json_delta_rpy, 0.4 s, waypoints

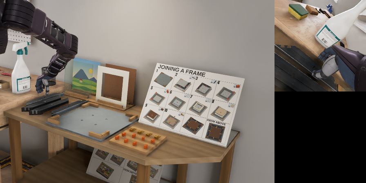R 539 43 43, 0 0 -100, 26 97 0, 42, tips 12 12 105, 18 66 105, 3 66 105, -10 67 102, -23 69 92. Base. Camera -920 -857 585, 92 24 -29, 27 -96 6

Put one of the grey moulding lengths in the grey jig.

{"arm": {"position": {"x": 2.5, "y": 1.0, "z": -24.2}, "rotation": {"roll": 0.1, "pitch": -0.1, "yaw": 0.0}, "thumb": {"thumb_x": 0.6, "thumb_y": -0.1, "thumb_z": -0.7}, "index": {"index_x": 0.0, "index_y": 0.6, "index_z": 0.0}, "middle": {"middle_x": 0.0, "middle_y": -0.1, "middle_z": 0.0}, "little": {"little_x": 0.1, "little_y": 0.2, "little_z": -0.1}}, "base": {"forward": -0.1, "left": -0.2, "turn_left": 0.0}}
